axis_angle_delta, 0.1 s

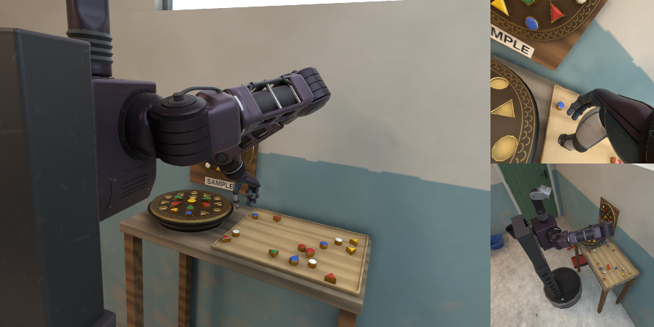R 459 -146 76, 0 0 -100, 85 -53 0, 32, tips 12 17 105, 20 61 105, 6 61 105, -9 34 55, -18 33 49. Base. Camera -351 -411 422, 92 31 -25, 33 -94 7

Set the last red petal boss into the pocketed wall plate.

position: -1.3 -6.1 -0.4; rotation: -0.01 0.03 -1.00 9.5; thumb: 0.0 -0.1 0.0; index: 0.0 0.0 0.0; middle: 0.0 0.0 0.0; ring: 0.0 0.0 -0.1; little: 0.0 0.0 0.0
base: 0.0 0.0 0.0
